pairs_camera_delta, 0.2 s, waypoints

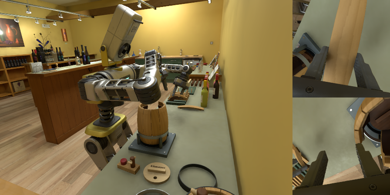R 91 -35 923, 31 81 50, -71 54 -45, 50. L 223 -10 1201, -38 93 3, 91 36 22, 44. Base. Camera 554, -5 -95 -31

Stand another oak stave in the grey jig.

R: position x=+32 y=-40 z=+24 rotation rx=+7.7 ry=+0.2 rz=-9.3 grip=+1 | L: position x=+2 y=-4 z=-56 rotation rx=-16.4 ry=+18.1 rz=+2.7 grip=-10
